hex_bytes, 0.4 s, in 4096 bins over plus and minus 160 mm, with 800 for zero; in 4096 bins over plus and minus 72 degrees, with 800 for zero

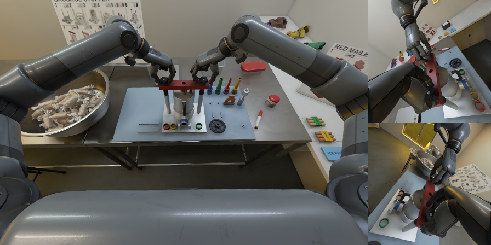R 83 384 448, 0 100 -2, -97 0 22, 43, tips 16 17 123, 26 76 125, 6 76 125, -13 40 67. L -83 384 448, 0 100 -1, -95 0 -33, 25, tips 20 -24 123, 25 -64 124, 6 -66 124, -14 -43 57. Base. Head 0 58. Camera 651, 0 85 52, 100 0 0

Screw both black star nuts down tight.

7FD7FC7ED8008008008F38008008008008008008008008008008008008017F77F2800800800BA5824A308F38196D08708006E487F800800800800800800800800
